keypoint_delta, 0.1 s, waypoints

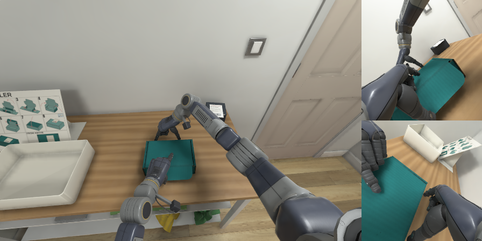R -68 587 479, 0 100 -3, -100 0 -7, 72, tips 15 -12 123, 15 106 124, 6 43 74, -10 40 66, -22 40 59. L -54 589 320, 14 85 50, -24 52 -82, 68, tips 15 8 123, 15 -106 124, 6 -44 74, -10 -40 66, -21 -39 60. Base. Camera 653, 0 69 72, 100 0 0

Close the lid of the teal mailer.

R500500500495500500504500501t500501500i500500500m500500500r500500500l500500499 L500489509503498506501501498t499499500i499500500m500500499r500500500l500500500 B500500500
